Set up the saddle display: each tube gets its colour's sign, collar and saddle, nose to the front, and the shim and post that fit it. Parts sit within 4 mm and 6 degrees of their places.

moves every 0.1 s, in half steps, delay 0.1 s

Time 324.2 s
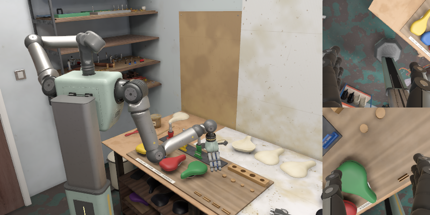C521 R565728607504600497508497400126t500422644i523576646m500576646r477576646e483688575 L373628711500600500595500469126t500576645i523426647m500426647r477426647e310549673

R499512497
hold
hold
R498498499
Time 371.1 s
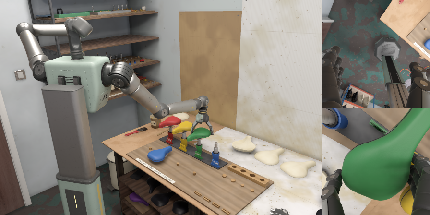C521 R562720691496600498402496521126t500427644i523570647m500570646r477568647e492653639 L354612734500600500595500470126t500576645i523426647m500426647r477426647e291533695

Rt500496499i500505499
Rr500503499
hold
hold
R499498497
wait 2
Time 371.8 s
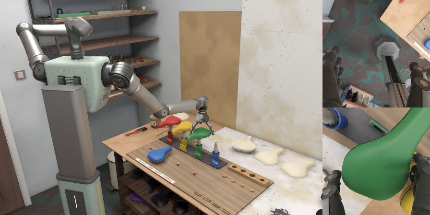C521 R562720691496600498402496521126t500422643i523576646m500576646r477576646e492653639 L354612734500600499595500470126t500576645i523426647m500426647r477426647e291533695

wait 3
R497494498
R497490498
R497476498
R495458497
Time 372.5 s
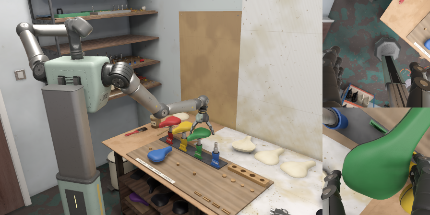C521 R562719691496600498402496521126t500422643i523576646m500576646r477576646e491653639 L354612734500600499595500470126t500576645i523426647m500426647r477426647e291533695

R474450485502500497500
R449454469504500493500
R423470457504500493500
R409486450504500493500
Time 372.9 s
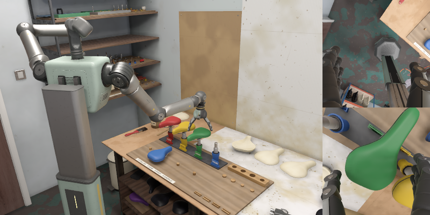C521 R557710688498600500402499521126t500422643i523576646m500576646r477576646e484659636 L354612734499600499595500470126t500576645i523426647m500426647r477426647e291533695

R402496453504500493500
R399500458503502495500
R398500467500500496500e419530440
R395500472500500496500
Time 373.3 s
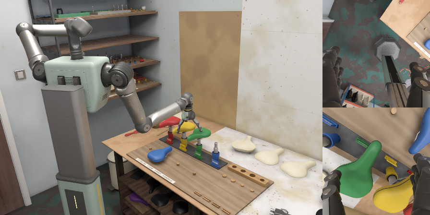C521 R536708679504600503402504522126t500422643i523576646m500576646r477576646e463671625 L354612733500600499595500470126t500576645i523426647m500426647r477426647e291533695

R396500480
R397500485
R395504488
R397508489499500502500
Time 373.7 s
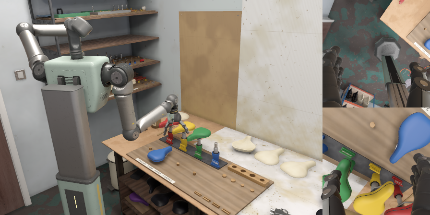C521 R513708674507600503403506522126t500422643i523576646m500576646r477576646e447674612 L354612734500600499595500470126t500576645i523426647m500426647r477426647e291533695

R400520492498500503500
R406536493497500505500
R421556495496500507500
R439574496495500509500
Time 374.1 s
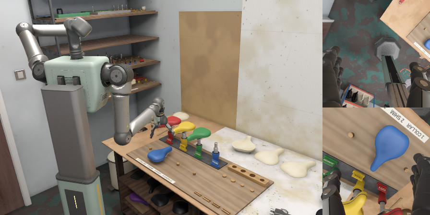C521 R491713672506600501403505522126t500422643i523576646m500576646r477576646e438674599 L354612734500600499595500470126t500576645i523426647m500426647r477426647e291533695

R460580497492500509500
R478578498492500509500
R491564499494500510500
R497544498494500510500
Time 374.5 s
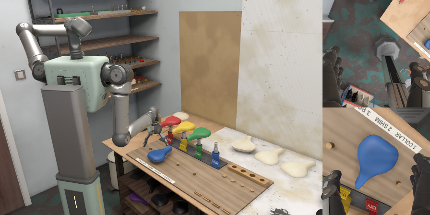C521 R481730672500600495402501522126t500422643i523576646m500576646r477576646e437674596 L354612734500600499595500470126t500576645i523426647m500426647r477426647e291533695

R499522497496500507500
R501506498
hold
hold
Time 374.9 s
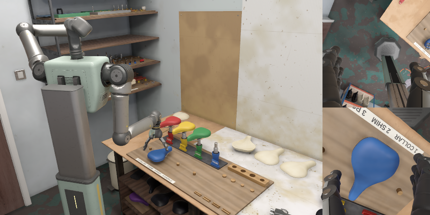C521 R480736672494600492403496522126t500422643i523576646m500576646r477576646e436674600 L354613734500600499595500470126t500576645i523426647m500426647r477426647e291533695

hold
hold
R503500499
R504500498
R504500498
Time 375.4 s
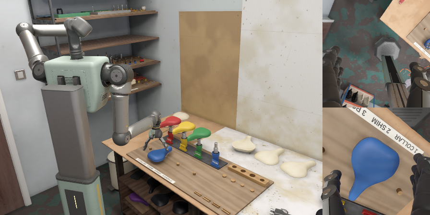C521 R481736672495600492403496522126t500422643i523576646m500576646r477576646e437674600 L354612734500600499595500470126t500576645i523426647m500426647r477426647e291533695

hold
hold
R500520500
R500540500497500501500
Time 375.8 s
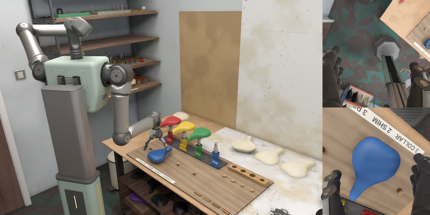C521 R481737672495600493403496522126t500422643i523576646m500576646r477576646e437674600 L354612734500600499595500470126t500576645i523426647m500426647r477426647e291533695

R500550500
R500552500
R499540497
R499522497
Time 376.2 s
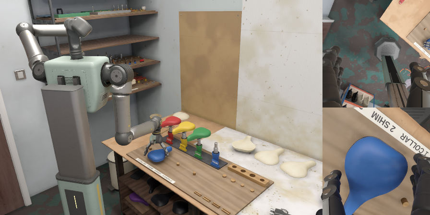C521 R481748672494599491403496522126t500422643i523576646m500576646r477576646e440674600 L354612734500600499595500470126t500576645i523426647m500426647r477426647e291533695

R501508498
R501502498
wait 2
Rt500507502i500495501m500497501r500496501
Rt500508502i500493501m500495501r500495501
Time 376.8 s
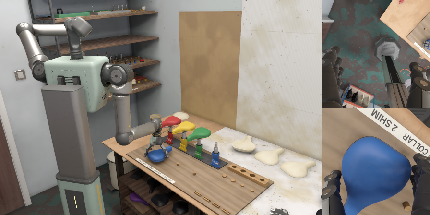C521 R481750672494599491403496522126t500422643i523576646m500576646r477576646e440674600 L354612734500600499595500470126t500576645i523426647m500426647r477426647e291533695

Rt500508501i500495501m500496501
Ri500496500m500496500r500495500
Rt500503500i500496500m500495500r500495500
Rt500503500i500496500m500495500r500495500
Rt500498500i500496500m500501500r500495500
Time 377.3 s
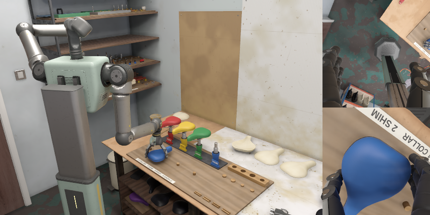C521 R481750672494599491403496522122t500430645i523567647m500570646r477568647e440674600 L354612734500600499595500470126t500576645i523426647m500426647r477426647e291533695

Ri500496500r500495500
Ri500496500r500495500
Ri500496499r500501500
Ri500496499
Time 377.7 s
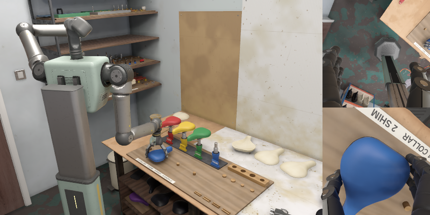C521 R481750672494599491403496522126t500428645i523562647m500571646r477562647e440674600 L354612734500600499595500470126t500576645i523426647m500426647r477426647e291533695

Rt500506501i500499500m500497501r500497500
Rt500516503i500496501m500492502r500491501
Rt500524504i500491502m500488503r500487501
Rt500525504i500488502m500488503r500485502
Rt500525503i500487502m500486503r500483502
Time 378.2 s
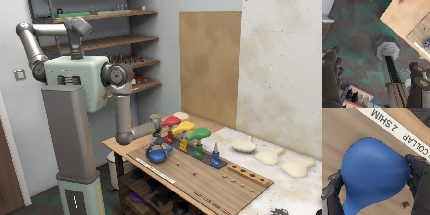C521 R481750672494599491403496522119t500432645i523560647m500569647r477563646e440674600 L354612734500600499595500470126t500576645i523426647m500426647r477426647e291533695

hold
hold
R501476498
R499452497500502500500
R499442497502514497500
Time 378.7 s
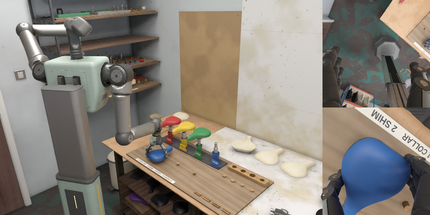C521 R481750672494599491403496522118t500432645i523560647m500568647r477563646e440674600 L354612734500600499595500470126t500576645i523426647m500426647r477426647e291533695

R499440497503526495500
R499438497505532496500
R501440498505534496500
R505442496506536494500
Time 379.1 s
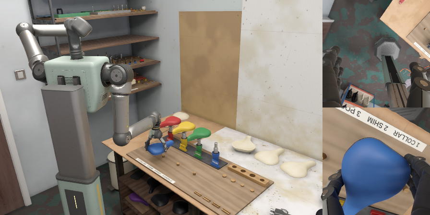C521 R481735672496600494408498538118t500432645i523560647m500568647r477563646e437674598 L354612734500600499595500470126t500576645i523426647m500426647r477426647e291533695

R508442495508536495500e505500484
R513442494507534497500e506500490
R516444493507534497500
R524448491507536497500
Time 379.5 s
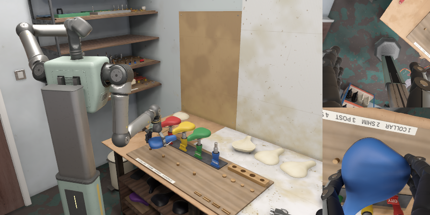C521 R483723672498600500421499561118t500432645i523560647m500568647r477563646e436674595 L354612734500600499595500470126t500576645i523426647m500426647r477426647e291533695

R529452490507534497500
R535456488507534497500
R541462485505536499500
R549470485507534500500
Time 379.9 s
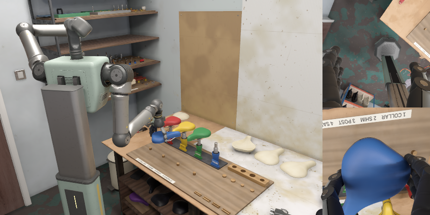C521 R489712670501600505440497580118t500432645i523560647m500568647r477563646e437674595 L354612734500600499595500470126t500576645i523426647m500426647r477426647e291533695

R551476484508534498500
R551484484507534500500
R554490483507534500500
R555494482507534500500
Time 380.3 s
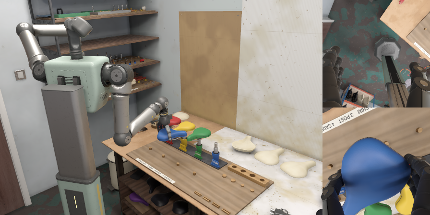C521 R500707667503599510464492593118t500432645i523560647m500568647r477563646e438674598 L354612734500600499595500470126t500576645i523426647m500426647r477426647e291533695

R555496482507534500500
R557498483506536501500
R557498483506536501500
R555496482506534501500
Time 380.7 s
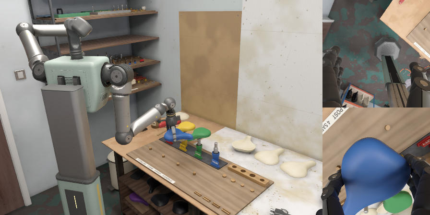C521 R512707664505599514490487599118t500432645i523560647m500568647r477563646e440675604 L354612734500600499595500470126t500576645i523426647m500426647r477426647e291533695

R554498483506534501500
R554498483505534503500
R555496482505534503500
R554496483505534503500
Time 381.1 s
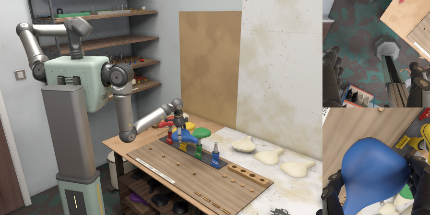C521 R525707661507598517517482597118t500432645i523560647m500568647r477563646e445675609 L354612734500600499595500470126t500576645i523426647m500426647r477426647e291533695

R556498485505534503500
R556498484504534505500t500524503m500487502r500482502
R557496487504534505500
R557496487504534505500
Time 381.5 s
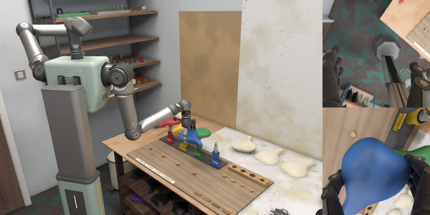C521 R535707658508598519539480590118t500432645i523560647m500568647r477563646e453674614 L354612734500600500595500470126t500576645i523426647m500426647r477426647e291533695

R557498487504534505500
R555498491503534507500
R555496493503534507500
R556496496501534505500
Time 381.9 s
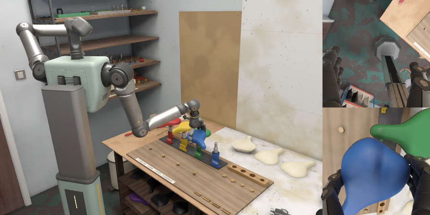C521 R550707656509598519565480573118t500432645i523559647m500567647r477562646e463672618 L354612734500600500595500470126t500576645i523426647m500426647r477426647e291533695

R556496496501534505500
R556496501501534505500
R557496506501536505500
R555496510500536507500
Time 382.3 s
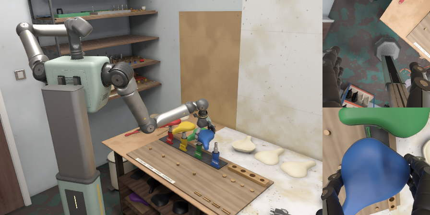C521 R563707655509598518583483553118t500432645i523559647m500567647r477562646e474668622 L354612734500600500595500470126t500576645i523426647m500426647r477426647e291533695

R555496514500534507500
R551496519500534507500
R549496520499534506500
R544498517499534506500
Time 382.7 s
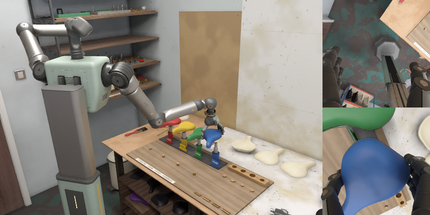C521 R575707659507598516595488529118t500432645i523559647m500568647r477562646e487660628 L354612734500600500595500470126t500576645i523426647m500426647r477426647e291533695

R536500514499536506500
R528504512499536506500
R523504509497536505500
R515506506497536505500
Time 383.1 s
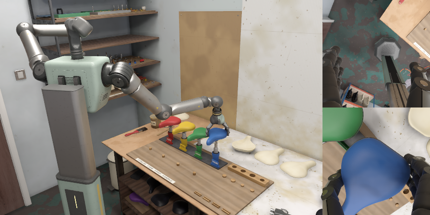C521 R584708663505599513600494502118t500432645i523559647m500568647r477562646e496652634 L354612734500600500595500470126t500576645i523426647m500426647r477426647e291533695

R509508505497532505500e523468523
R502504501499518502500e515478518
R498498499500506500500
hold
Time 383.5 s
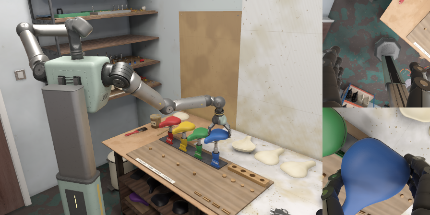C521 R587710664505599510598497480118t500432645i523559647m500568647r477562646e501646638 L354612734500600500595500470126t500576645i523426647m500426647r477426647e290533695

hold
hold
hold
R496496500
R493494500
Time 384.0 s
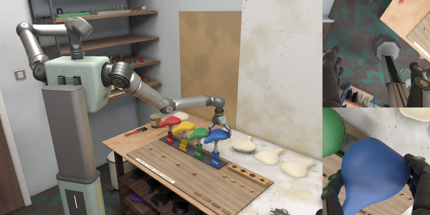C521 R587711664505599510598497480118t500432645i523559647m500568647r477562646e501646638 L354612733500600500595500470126t500576645i523426647m500426647r477426647e290533695

hold
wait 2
R497498498
R498502496497498501500
R498506496
